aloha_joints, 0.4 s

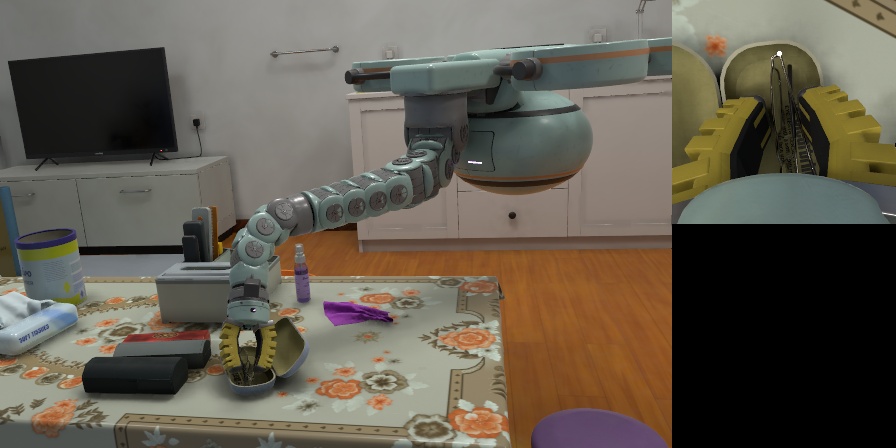R joints -28 27 15 1 37 -23 91, 806 165 32, 35 50 -80, 94 -25 25, 21. Torso joints 141. Camera 1171 1062 487, -51 -83 -24, -84 54 -7
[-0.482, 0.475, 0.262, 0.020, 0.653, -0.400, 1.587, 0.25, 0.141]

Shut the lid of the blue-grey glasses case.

[-0.554, 0.477, 0.311, 0.034, 0.655, -0.423, 1.608, 0.41, 0.141]
